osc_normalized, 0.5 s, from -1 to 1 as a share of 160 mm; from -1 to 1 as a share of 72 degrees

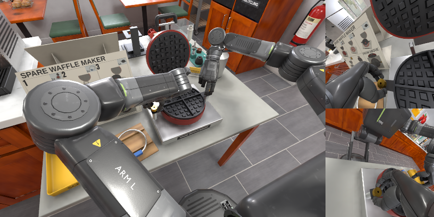R 531 -141 900, 0 0 -100, -77 63 0, 26, tips 16 26 125, 24 66 126, 6 67 125, -10 41 56, -22 42 51. L 530 133 900, 0 0 -100, -83 -55 0, 26, tips 16 -25 124, 24 -66 126, 6 -66 126, -10 -43 56, -22 -42 51. Base. Camera 134 266 1394, 59 -25 -77, -39 -92 0

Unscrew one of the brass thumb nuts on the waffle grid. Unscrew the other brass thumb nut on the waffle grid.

[0.000, -0.002, 0.000, 0.002, -0.006, -0.734, 0.29, -0.008, -0.011, -0.001, 0.000, 0.015, 0.000, 0.000, 0.007, 0.000, 0.001, -0.005, 0.051, -0.001, -0.011, 0.027, -0.007, 0.000, 0.000, 0.001, 0.005, -0.732, 0.29, -0.004, 0.003, 0.000, -0.003, -0.018, 0.000, 0.000, -0.014, 0.000, 0.003, 0.015, 0.044, -0.001, 0.014, 0.027, 0.000, 0.000, 0.000]
